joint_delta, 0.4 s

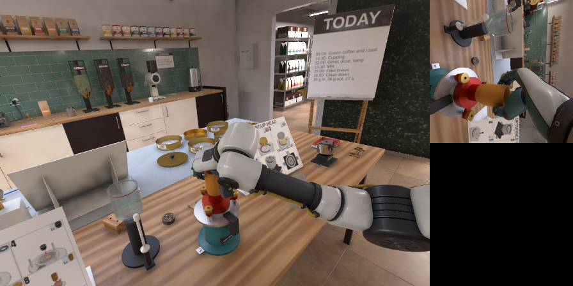R joints 27 35 84 -4 -74 -7, 518 -588 1058, -10 -62 -78, 98 -19 3, 50, tips 11 13 124, 25 77 125, 6 78 125, -10 43 56, -22 42 51. Torso joints 430. Base. Camera 438 -60 1380, 11 -92 -37, -99 -9 -7

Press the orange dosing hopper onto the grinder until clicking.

R506499498499498497501t499498500i500502500m500502500r500500499l501499501 B500500500
